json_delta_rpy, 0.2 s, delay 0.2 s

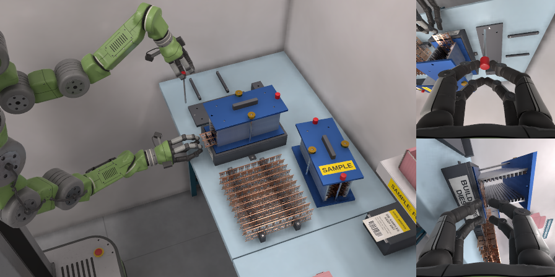R 619 29 66, 100 -4 2, -3 -18 98, 10, tips 18 -13 146, 18 13 146, -18 14 146, -18 -13 146. L 653 212 251, 41 -7 -91, 17 99 0, 12, tips 19 12 146, 18 -16 146, -18 -6 146, -18 4 146. Base. Camera 354 -950 1278, 20 62 -76, 94 -33 -3

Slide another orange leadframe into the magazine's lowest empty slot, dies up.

{"right": {"position": {"x": -2.0, "y": -24.8, "z": 0.8}, "rotation": {"roll": 16.2, "pitch": -2.5, "yaw": -3.1}, "grip": 0.09}, "left": {"grip": 0.00}}
